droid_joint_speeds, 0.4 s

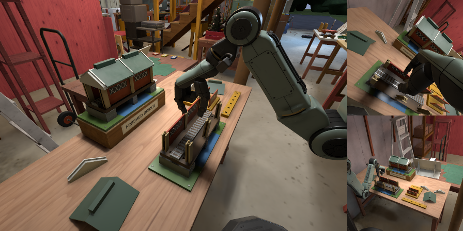R joints -57 10 126 -4 -107 4, 331 394 214, -8 -11 -99, 63 76 -13, 20, tips 19 29 149, 20 84 150, 8 53 89, -13 48 79. Torso joints 738. Base. Camera -82 532 508, 79 -15 -59, -17 -98 2

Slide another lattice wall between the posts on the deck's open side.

[-0.39, -0.08, 0.18, -0.25, -0.02, 0.31, 0.86, 0.000, -0.004, 0.000, 0.001, -0.006, 0.000, 0.000, 0.002, 0.002, 0.000, 0.000, 0.002, 0.000, 0.000, 0.000, 0.000]
